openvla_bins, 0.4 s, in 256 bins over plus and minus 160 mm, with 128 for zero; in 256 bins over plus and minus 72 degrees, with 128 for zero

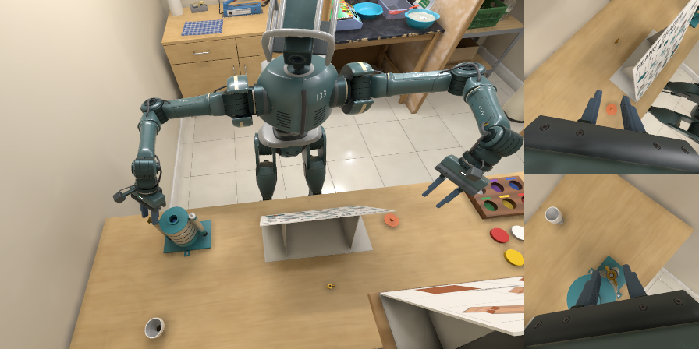R -388 149 860, -18 81 56, -84 -42 33, 40. L 500 69 722, -36 72 59, -56 -68 48, 34. Base. Camera 983, -6 -56 -83

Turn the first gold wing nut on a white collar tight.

128 128 128 151 139 119 92 128 128 128 128 128 128 79 128 128 128
